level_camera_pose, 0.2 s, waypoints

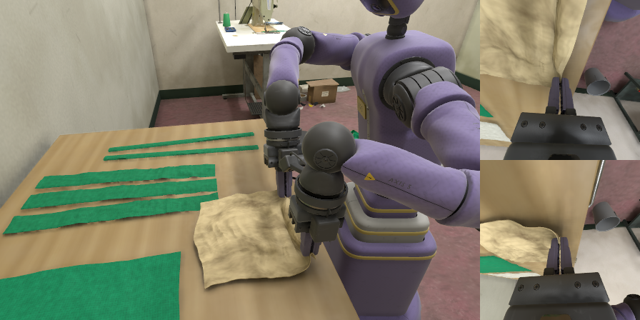R 78 366 459, 3 94 -34, 99 2 16, 2. L 99 366 318, -3 100 -1, 99 3 16, 3. Camera 401, -1 54 84, 100 3 0
R519592365503594466599502516002 L525592329497600499599503516003

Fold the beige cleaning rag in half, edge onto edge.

R520592365504594467599502516004 L526592330497600499599503516006
